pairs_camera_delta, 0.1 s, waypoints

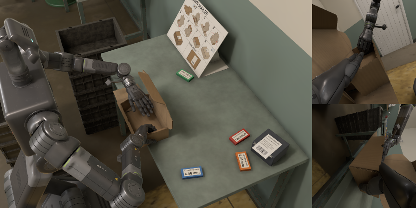R -14 167 1690, 70 28 66, -36 -65 66, 9, tips 15 39 125, 21 65 124, 4 62 124, -12 64 121, -27 66 109. L -97 41 1831, 13 90 42, -53 -30 79, 28, tips 54 -104 74, 27 -144 96, 4 -150 106, -17 -144 98, -40 -123 85. Base. Camera 1415, -3 -65 -76

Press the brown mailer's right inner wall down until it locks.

R: position x=-4 y=+11 z=+11 rotation rx=+1.3 ry=+0.9 rz=-2.9 grip=-9 thumb thumb_x=+0 thumb_y=+20 thumb_z=-7 index index_x=+0 index_y=+1 index_z=+0 middle middle_x=+0 middle_y=-1 middle_z=+0 ring ring_x=+0 ring_y=+0 ring_z=+0 little little_x=+0 little_y=+1 little_z=+0 | L: position x=-4 y=+11 z=+10 rotation rx=-2.5 ry=-1.7 rz=+2.0 grip=+1 thumb thumb_x=+2 thumb_y=+1 thumb_z=+0 index index_x=+0 index_y=+1 index_z=+1 middle middle_x=+0 middle_y=-3 middle_z=-4 ring ring_x=+0 ring_y=+0 ring_z=+0 little little_x=+0 little_y=+0 little_z=+0 | base forward=+0 left=+0 turn_left=+0.0
